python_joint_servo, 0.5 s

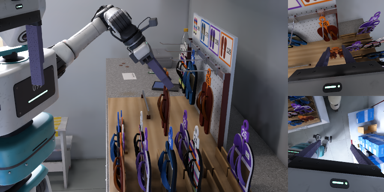R joints -2 140 39 86 -35 115 -151, 312 -311 1344, 0 0 -100, 0 -100 0, 128. L joints 139 56 -109 124 -94 91 83, 471 281 1186, 58 22 -79, 34 -94 -1, 49. Torso joints 391. Base. Camera 702 -836 1572, -25 90 -36, 96 28 1
right.servo_j([-0.037, 2.444, 0.683, 1.505, -0.613, 2.010, -2.632])
right.gripper.move(0.128)
left.servo_j([2.426, 0.974, -1.903, 2.162, -1.638, 1.581, 1.446])
left.gripper.move(0.049)
torso.move(0.391)
base.move(0.000, 0.000, 0.000)

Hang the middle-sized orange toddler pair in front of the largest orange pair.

right.servo_j([-0.036, 2.444, 0.683, 1.507, -0.613, 2.010, -2.632])
left.servo_j([2.456, 1.095, -1.926, 2.137, -1.689, 1.590, 1.322])
left.gripper.move(0.045)
